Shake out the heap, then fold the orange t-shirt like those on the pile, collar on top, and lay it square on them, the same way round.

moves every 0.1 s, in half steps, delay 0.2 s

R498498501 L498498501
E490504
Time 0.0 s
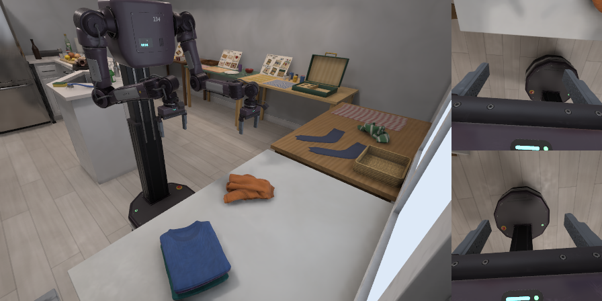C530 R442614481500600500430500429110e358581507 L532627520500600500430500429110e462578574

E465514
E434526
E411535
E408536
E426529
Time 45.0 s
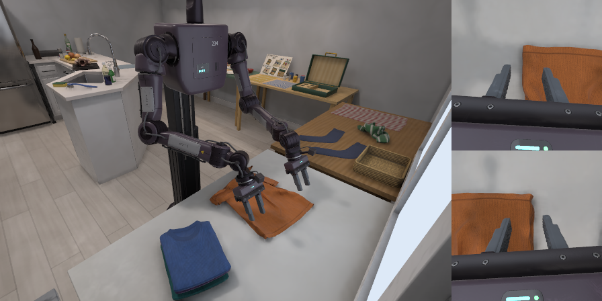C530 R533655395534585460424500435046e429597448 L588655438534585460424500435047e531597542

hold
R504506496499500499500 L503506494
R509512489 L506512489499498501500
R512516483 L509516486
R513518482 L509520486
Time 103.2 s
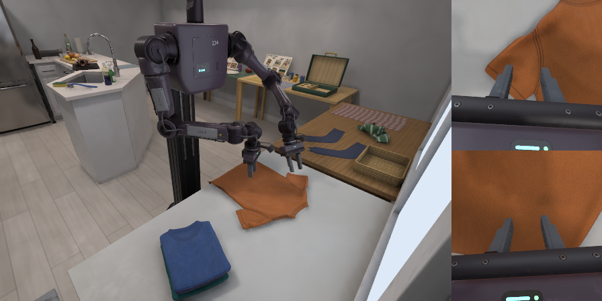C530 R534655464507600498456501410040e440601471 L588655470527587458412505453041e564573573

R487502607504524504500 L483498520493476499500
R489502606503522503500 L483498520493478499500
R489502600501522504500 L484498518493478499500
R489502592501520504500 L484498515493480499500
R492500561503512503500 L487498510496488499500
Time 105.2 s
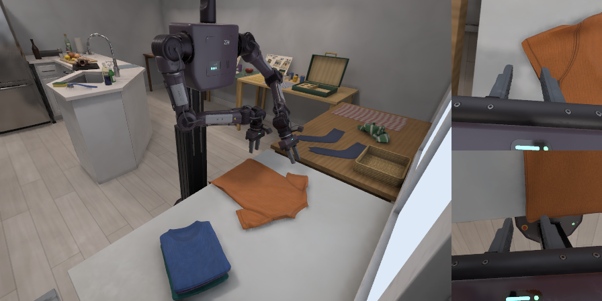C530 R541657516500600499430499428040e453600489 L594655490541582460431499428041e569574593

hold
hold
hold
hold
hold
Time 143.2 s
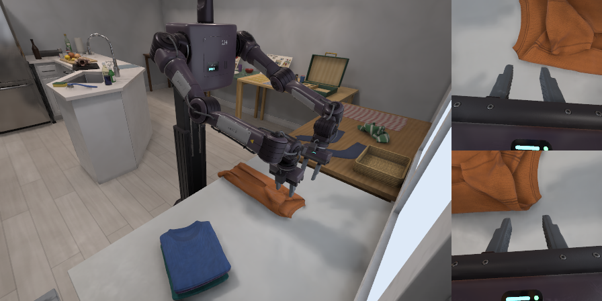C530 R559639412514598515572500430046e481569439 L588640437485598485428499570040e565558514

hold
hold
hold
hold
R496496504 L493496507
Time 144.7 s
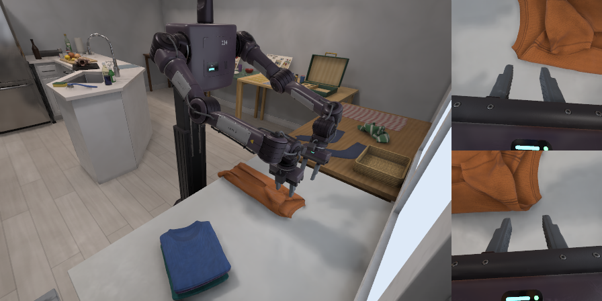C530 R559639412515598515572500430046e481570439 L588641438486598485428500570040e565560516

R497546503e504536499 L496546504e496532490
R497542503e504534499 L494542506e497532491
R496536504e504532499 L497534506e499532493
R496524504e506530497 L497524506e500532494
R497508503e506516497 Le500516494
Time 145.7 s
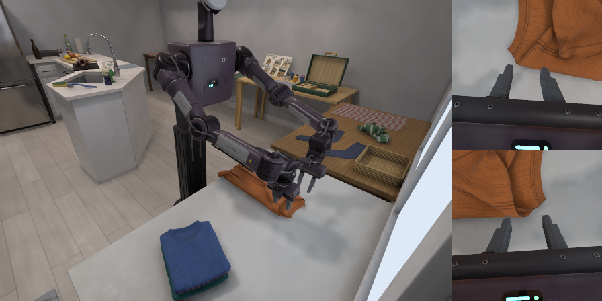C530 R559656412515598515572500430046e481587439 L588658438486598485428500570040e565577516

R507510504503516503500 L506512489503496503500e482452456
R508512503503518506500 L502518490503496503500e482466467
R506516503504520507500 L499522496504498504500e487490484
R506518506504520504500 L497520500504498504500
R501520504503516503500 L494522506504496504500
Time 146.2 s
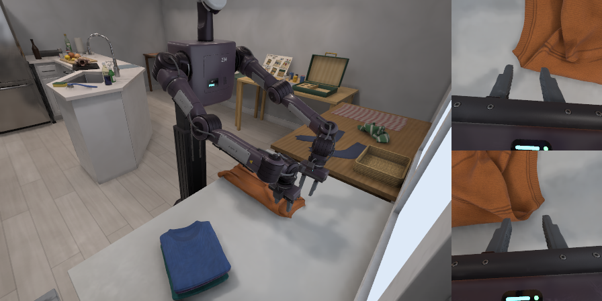C530 R560659412514598516565503424046e483585440 L589661435484598487427497568040e562570510

R497522503500508503500 L496522507
R497524503 L496520507500500500500
R497526503 L496518507
R496524504 L497516506
R496522504 L496514507
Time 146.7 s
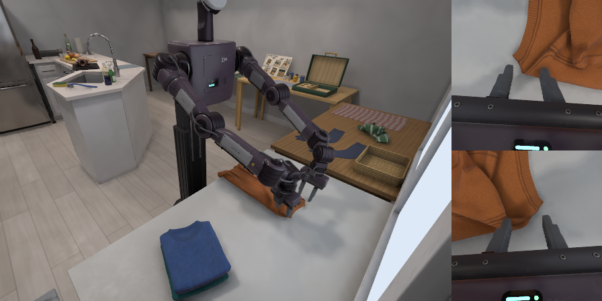C530 R562665412512598516555507417046e485584441 L589667434481598490426493567040e559574510

R496520504 L496508507
R496510504 L494502508
L494498508
L494498508
hold
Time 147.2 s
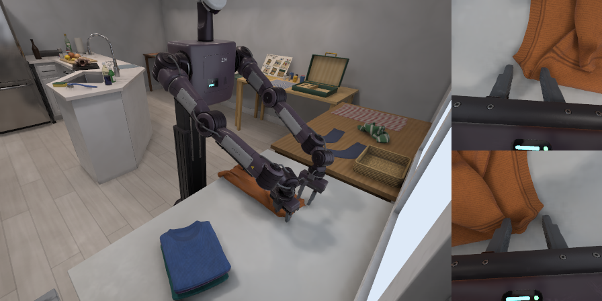C530 R562671412512598516556507417046e487583441 L589672434481598489426493567040e557577509

R496500504500500500485 L494498508500500500487
R493500507 L493498510e493518507
R491500511 L491498511
R491500511 L490500513
R489500511 L490500513
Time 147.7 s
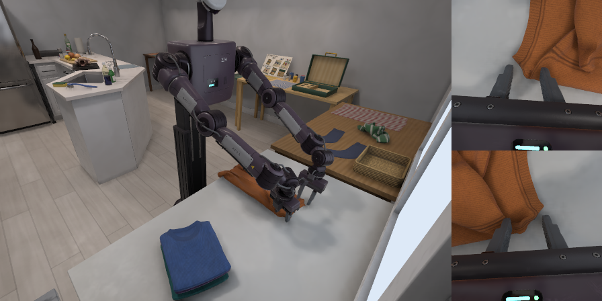C530 R562672413512598516556507417045e487583441 L589672434481598490426493567040e556579510

L491500511
hold
R496502504
hold
hold
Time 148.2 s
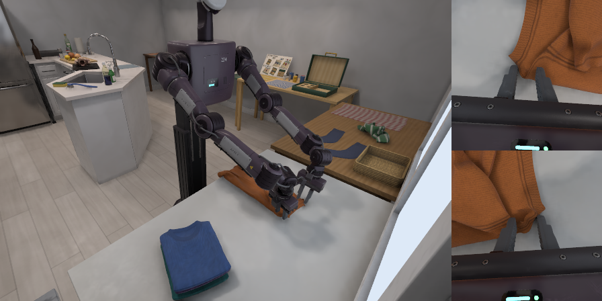C530 R561671414512598516556507417031e485585442 L588672435481598489426493567027e554585513

hold
R493502507500500500490 L493500510500500500490
R490502510500500500490 L491500511500500500490
R490502513499500499490 L491500511500500500490
R490502513 L490500513
R491502508500502500494
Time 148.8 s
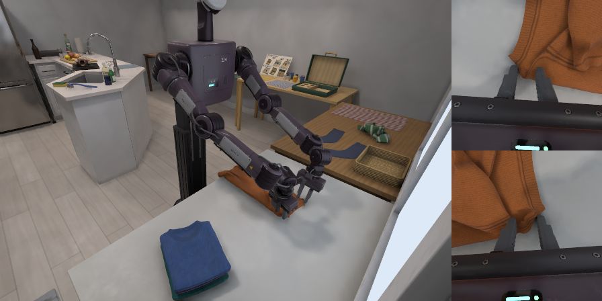C530 R560671414512598517556507417030e485586442 L588672436481598489426493567027e553587514

L494500506499500499494
hold
hold
hold
hold
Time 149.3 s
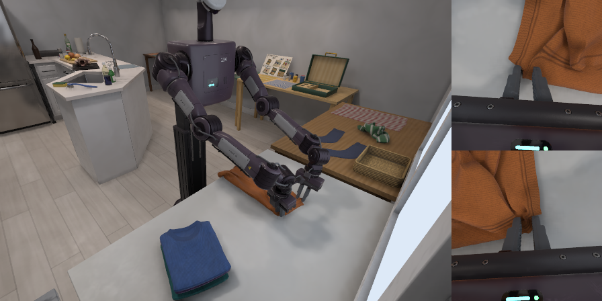C530 R560671416512598516555507417015e483588442 L587671437481598489426493567017e551590515

hold
hold
R494502506500500500492 L496502504500500500493
R493502507500500500492 L494502506500500500493
R491504508500500500493 L493502507
R491502508 L493502507
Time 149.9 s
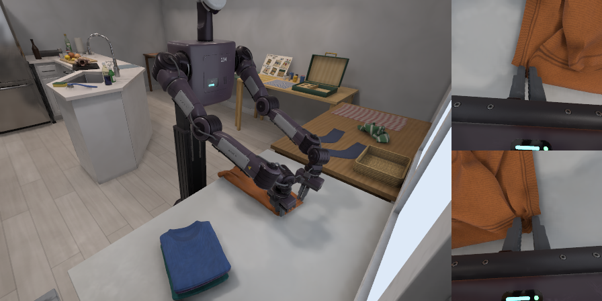C530 R559671416513598517555507417015e483588442 L587671437481598489426493567005e551590515

R494502506499500501495
L494502506
hold
hold
hold
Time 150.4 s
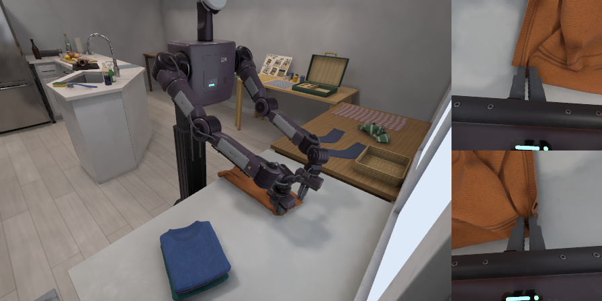C530 R559671417512598516555507417006e482589443 L586671437481598489426493567005e550591516

hold
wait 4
R493488504494500494500 L496486504496500496500
R493472504490500490500 L496468507490500490500
R491462508489500486500 L493458510487500487500
R490456510486500486500 L490452510486500486500e460540531
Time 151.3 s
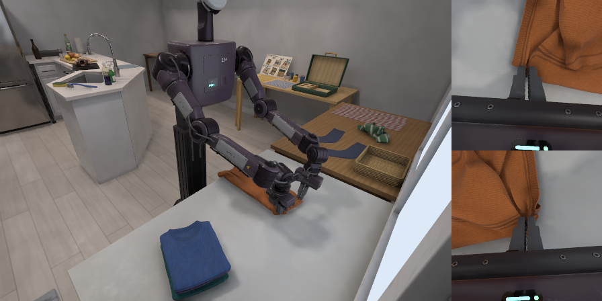C530 R559670417514598514555504417002e480591443 L586671437482598488426495567005e549594518

R489456511487498487500 L489452511486500486500e461536529
R489454514487496487500 L487452513486502486500e467530529
R486456517486496486500 L486452517486502486500
R483454520485496487500 L483450522486500486500
R480454525485494487500 L478450527487500484500e477524537
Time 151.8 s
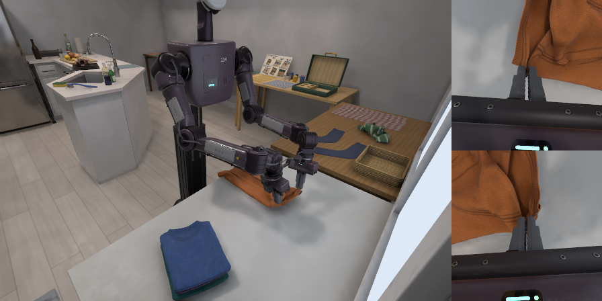C530 R556658419528596501556485418002e467602446 L583657440497596474427516567004e537607528

R478456527485494487500 L474452528487502484500e480522539
R477462528485496484500 L476458529486502486500
R477466528485496484500 L476462529485502484500
R476470529485494487500 L473468532485500484500
R476472529485496487500 L470470532486500486500
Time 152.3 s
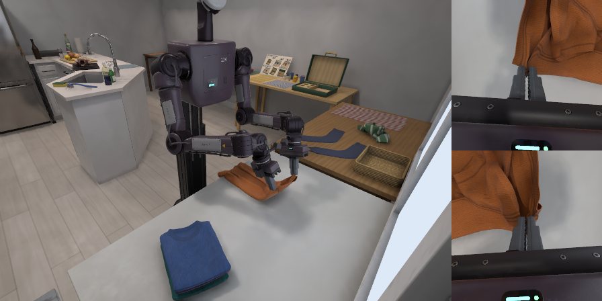C530 R551646426541590488556465425002e454610451 L577644448511591461432535564004e528614540

R474476531485496487500 L471472534486502486500
R474476531485496487500 L470474535486502486500
R474478531485496487500 L468478536487500487500
R474480531485496487500 L468480534487500487500
R474484531486496489500 L468484534489502489500
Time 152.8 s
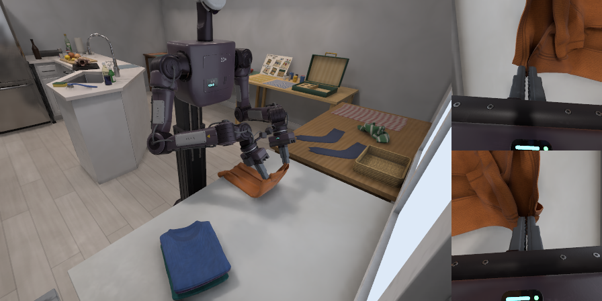C530 R544640433551583478554449433002e435611451 L570636456522584450438552559004e527618561

R476486529489498489500 L468488534489502489500
R477490525490498490500 L470490529489502489500
R480492522490498490500 L474492528492500491500
R487496513 L486496520496500496500
R494498503
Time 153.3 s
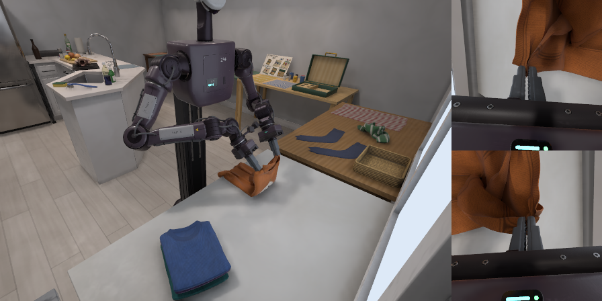C530 R537636442561573470549435442002e417601440 L561632466531574440446566553004e545611585

hold
hold
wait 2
L500500500
R500500500 L501502499
hold
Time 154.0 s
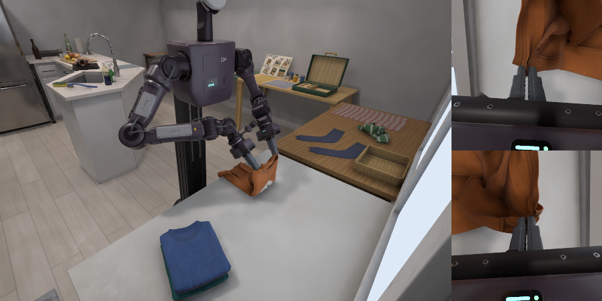C530 R536635442562572469548434443002e415597437 L560632467532573440446567552004e550607589

hold
hold
hold
B493500500
B480500500
B465500500
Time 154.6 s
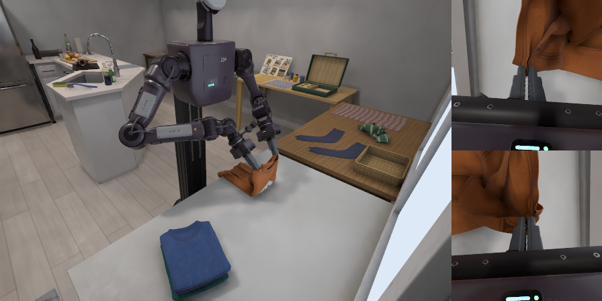C530 R536635442562572469548434443002e415597437 L560632467532573440446567552004e550607589

B453500500
B447500500
B448500500
B455500500
B467500500
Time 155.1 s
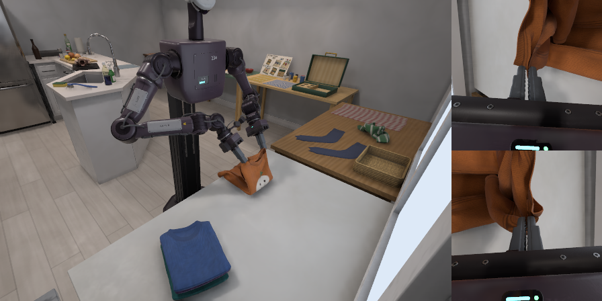C530 R521635457562572469548433443002e400596451 L545632481532573439447567552004e537607603

B483500500
hold
hold
hold
R499498504
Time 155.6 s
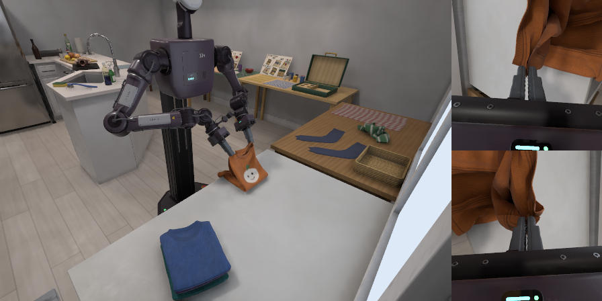C530 R510635468562572468548433443002e390597462 L534632492532573439447567552004e525607613

hold
hold
hold
hold
hold
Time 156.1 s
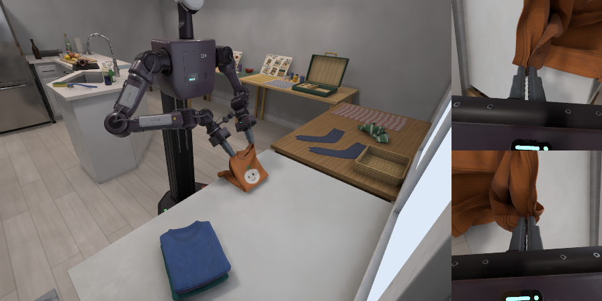C530 R511635467562572469548433443002e390597461 L535632492532573439447567552004e526607613

hold
hold
hold
R494506511496500496500 L490506507496500496500
R491514520492498491500 L484514515492500491500
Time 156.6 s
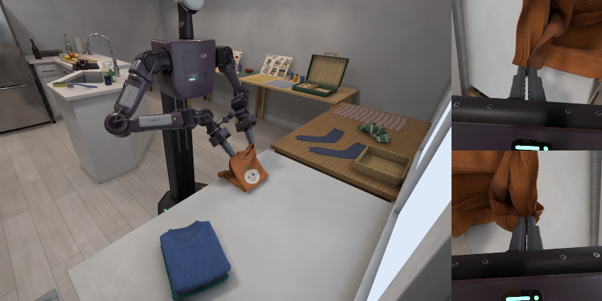C530 R511635467562572469548434443002e390597462 L535632491532573440446567552004e525607613

R488518520487498490500 L486520522490500490500
R486520520487500490500 L486522522489500489500
R483522520487500487500 L483526522487500487500
R484524521486500486500 L481528524487500487500
R483526520485500487500 L481528524486498486500
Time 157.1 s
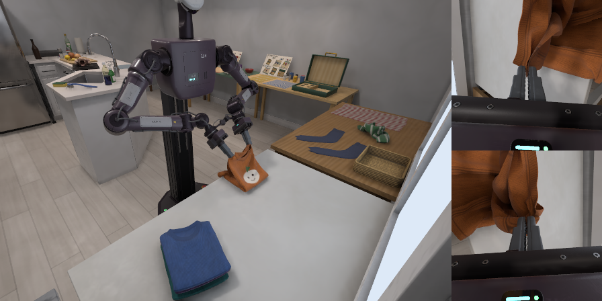C530 R509639471567565464544426449002e391592456 L532636495537566434452574547004e540596615

R483528520485500487500 L483530522486498486500
R484528518483500486500 L484530521486498486500
R486528517483500486500 L484532521485500484500
R486528517485500487500e510522521 L484534518486500486500
R486528514486500489500 L487532515486500486500
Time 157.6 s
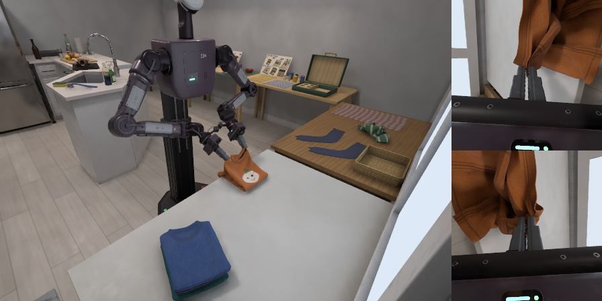C530 R505647477575550457535415461002e394598461 L527645501545551427462585537004e537599615

R486528511486500489500 L487532515486500486500
R487530513486498489500 L487534515487498487500
R489526511486498489500e500522531 L487532513489498489500
R489526508487500490500e491522537 L490530510489500489500
R490524507489500491500e493518535 L493528510490500490500
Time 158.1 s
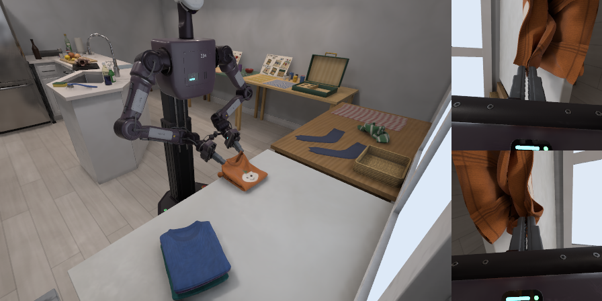C530 R501655480580535451524407474002e396604467 L524654505551534421475594524004e530604615

R491520506490500493500e497514528 L494524508492500491500
R494512503e498508516 L496514504
R499504501499500499500
L499500501
hold
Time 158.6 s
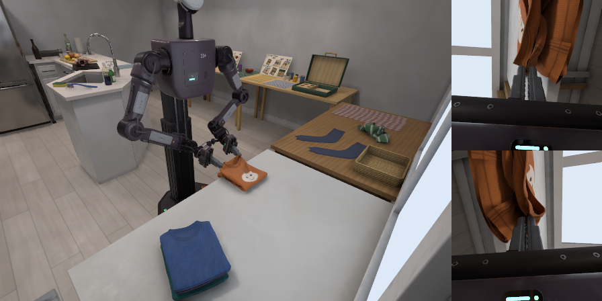C530 R499661482582524449518403483002e395608475 L522661507554524419483597517004e524608613

R499498501
hold
R497498500
hold
hold
hold
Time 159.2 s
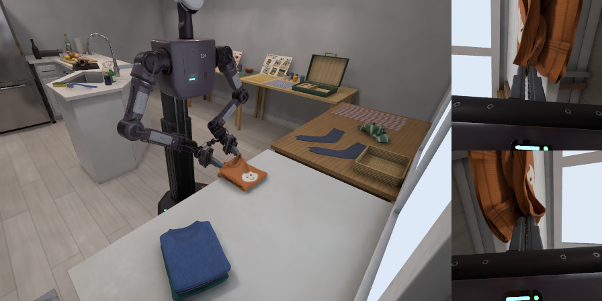C530 R499661482582524449517403483002e395608475 L522662507554524419482597517004e524608613

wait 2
R499498501492500491500e497508517 L500498500492500491500
R499498501485500484500e495516535 L500498500485500484500e467516498
R497500503480500480500e499520545 L499500501480500480500e452520499
R497498503479500479500e506522550 L499502501479500479500e448522492
R496498501478500477500e511522554 L500500500478500477500e445522484
R497498500476500476500e519522560 L499500501476500476500e441522477
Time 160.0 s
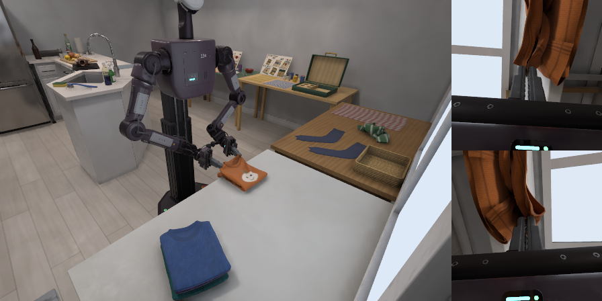C530 R499661482584510447508401492002e394611482 L522662507555510417492599507004e518611612

R497498503476500476500e526522564 L499502501478500477500e438522468
R497498503478500477500 L500500503479500479500e435520462
R497500503480500480500e537516564 L499500504480500480500
R496500504485500484500 L496500504483500483500e440512453
R496500504492500491500 L496500501
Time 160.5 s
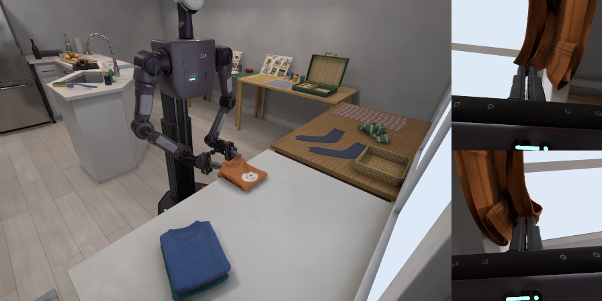C530 R498661482583480448485402514002e401617498 L522662507554480418514598486004e502617605

R499498501
hold
hold
hold
L500498500499500499500
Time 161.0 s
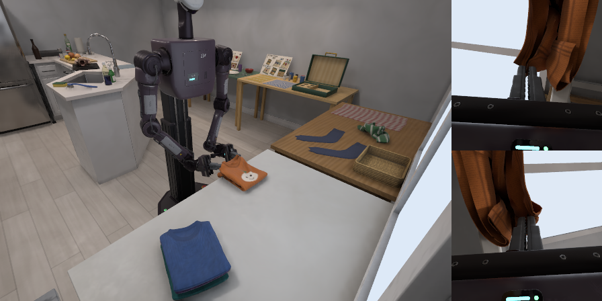C530 R498661482581470450478405521002e406618506 L522662508552470420522595478004e494618599

hold
hold
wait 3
R499498501499500499514 L497500500500500500512
hold
hold
